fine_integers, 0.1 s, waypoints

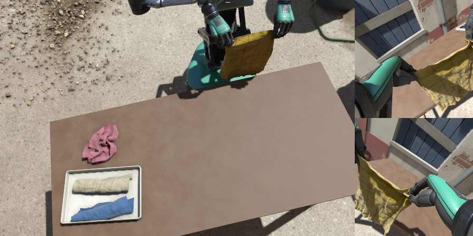R 458 -117 1089, 30 24 -92, 92 19 35, 0, tips 17 40 125, 25 52 126, 9 50 127, -13 47 122, -27 49 109. L 452 100 1082, 31 -22 -93, -94 10 -33, 0, tips 16 -48 124, 24 -55 127, 5 -50 126, -13 -47 122, -28 -48 110. Base. Camera 1280 -412 2154, -42 0 -91, 16 98 -7
45821,-11708,108869,18522,23571,5861,0,1689,3973,12510,2477,5207,12581,856,5047,12703,-1263,4694,12184,-2717,4918,10942,45205,10024,108246,-19693,22587,-5667,0,1582,-4825,12423,2365,-5450,12689,517,-5043,12596,-1270,-4685,12182,-2791,-4843,10956,0,0,0

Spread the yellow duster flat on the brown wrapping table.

45824,-11733,108872,18524,23569,5854,10,1847,7193,10965,1938,3594,11827,544,3852,12128,-1262,4685,12181,-2795,4947,10931,45161,10066,108392,-19766,22650,-5576,82,1892,-7722,10982,1850,-3197,11710,509,-4032,12038,-1270,-4680,12183,-2783,-4841,10957,-4,-10,-1
